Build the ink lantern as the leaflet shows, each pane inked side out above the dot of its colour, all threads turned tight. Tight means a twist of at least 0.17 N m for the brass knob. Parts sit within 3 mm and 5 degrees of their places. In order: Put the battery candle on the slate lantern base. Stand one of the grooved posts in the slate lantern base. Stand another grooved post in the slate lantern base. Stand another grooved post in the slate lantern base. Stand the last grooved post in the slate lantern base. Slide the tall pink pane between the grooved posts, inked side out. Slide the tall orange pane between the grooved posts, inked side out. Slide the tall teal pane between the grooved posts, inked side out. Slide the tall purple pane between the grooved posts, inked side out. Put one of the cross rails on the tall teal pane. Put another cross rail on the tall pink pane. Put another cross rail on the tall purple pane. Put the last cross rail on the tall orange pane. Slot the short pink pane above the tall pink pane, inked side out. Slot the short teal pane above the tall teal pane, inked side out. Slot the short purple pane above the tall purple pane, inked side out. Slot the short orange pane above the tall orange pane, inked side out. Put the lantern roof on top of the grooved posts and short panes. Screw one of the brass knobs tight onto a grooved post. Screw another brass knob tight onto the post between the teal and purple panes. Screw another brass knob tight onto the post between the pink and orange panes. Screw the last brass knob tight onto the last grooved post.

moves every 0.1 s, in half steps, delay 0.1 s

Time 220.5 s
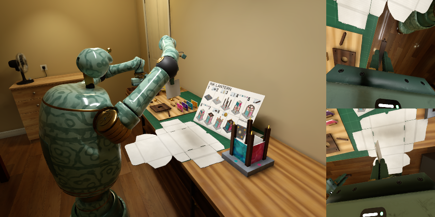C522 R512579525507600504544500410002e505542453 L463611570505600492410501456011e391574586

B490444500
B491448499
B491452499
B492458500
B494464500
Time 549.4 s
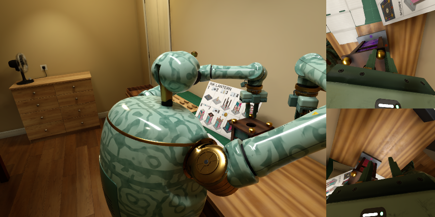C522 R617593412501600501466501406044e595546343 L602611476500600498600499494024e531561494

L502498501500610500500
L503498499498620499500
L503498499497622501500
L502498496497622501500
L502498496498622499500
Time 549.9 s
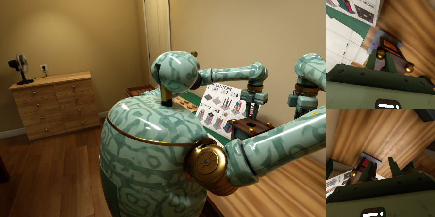C522 R617593412501600500466501406044e595546343 L602611476498600499549500413024e534568494

L502498495498622499500
L501498494498622499500
L501498494498624499500
L500498496497624501500
L498498495497624501500
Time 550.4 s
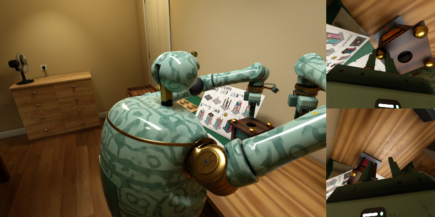C522 R617593412501600500466501406044e595546343 L602611476499600501443500418024e536575493

L498498495497624501500
L498498495497622501500e504522495
L497500497497622501500e499506502
L496500498497622501500e498502505
L496500498497622501500e498502505
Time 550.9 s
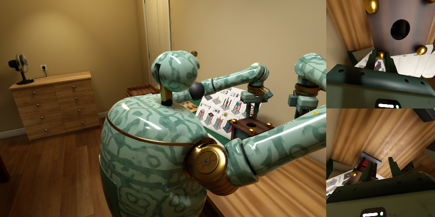C522 R617593412501600500466501406044e595545343 L602611475500600502404500528024e536580494

L496500500499620502500e498504505
L496498500499620502500e496506505
L497498501499622502500e496500505
L497500501499622502500e498498504
L497498501497622501500e498502504
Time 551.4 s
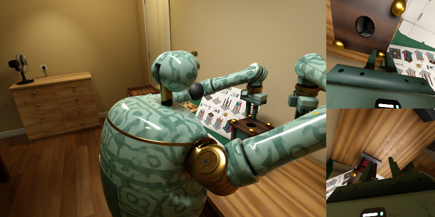C522 R617593412501600500466501406044e595545343 L601611475501600501472499596024e535580495

L499498502497620501500e500504500
L499498502499620502500e502504496
L499498502500596500500
L497498501500548500500
hold
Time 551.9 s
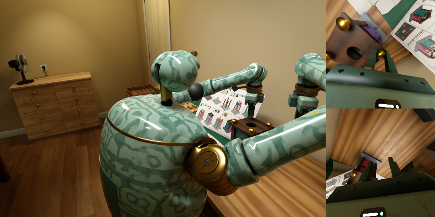C522 R617593412501600501466501406044e595545343 L601611476501600500564499577024e536582494

hold
L498498499500450500510
L496498498500400500500
L496498498500378500500
L497498497503378499500
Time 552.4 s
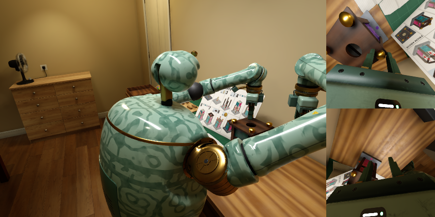C522 R617593412501600500466501406044e595545343 L601611476501600500524500597034e534578496

L499498497503378499500
L499498497501378498500
L499498497500380500500
L500498500500380500500
L501498498503380499500
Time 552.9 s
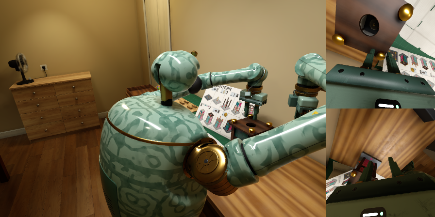C522 R617593412501600500466501406044e595545343 L601611475500600501423499564034e533569495

L501498498503378499500
L500498500500380500500
L500498500500378500500
L500498500502380501500
L502498501503380499500e500482489
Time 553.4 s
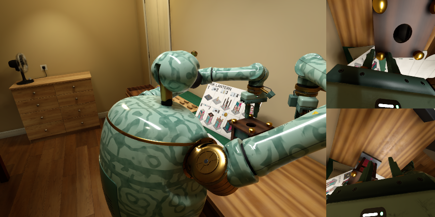C522 R617593412501600500466501406044e595545343 L602611475499600501409499459034e533562492

L501498503503378499500e499496497
L499498502503378499500e502504501
L498498504502378501500e502506501
L498498504500380500500e498500504
L499498502501380498500e499502506
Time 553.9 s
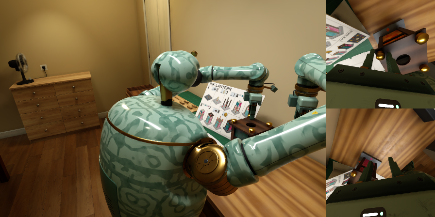C522 R617593412501600500466501406044e595545343 L602611476498600500498500400034e533562492

L497498501503378499500
L497500503502378501500e496498505
L497498501503380499500e498498505
L496500500503380499500e498496505
L496498500503378499500
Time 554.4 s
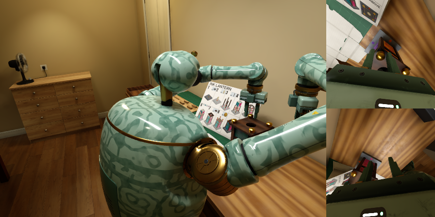C522 R617593412501600500466501406044e595545343 L602611477500600499593500464034e532561493

L496498500500378500500
L496498500500386500482
L497498501501428498500
hold
L498498499500496500500
